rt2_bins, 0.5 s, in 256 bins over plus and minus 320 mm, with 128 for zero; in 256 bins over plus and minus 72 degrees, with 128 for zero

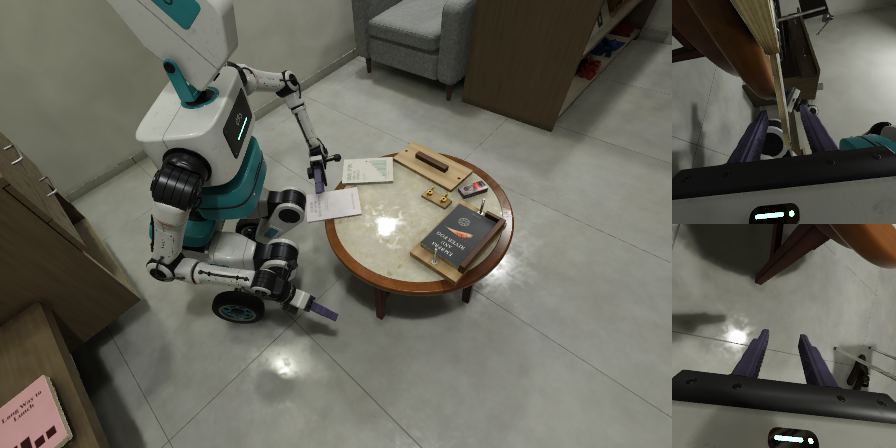R 334 -323 322, 57 0 -82, 71 -49 50, 50. L 287 107 419, 14 -99 0, 0 0 100, 53. Base. Camera 539 -796 1364, -15 62 -77, 99 6 -14

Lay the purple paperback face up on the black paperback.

0 128 128 128 128 128 128 156 128 128 128 128 128 128 220 128 128 128
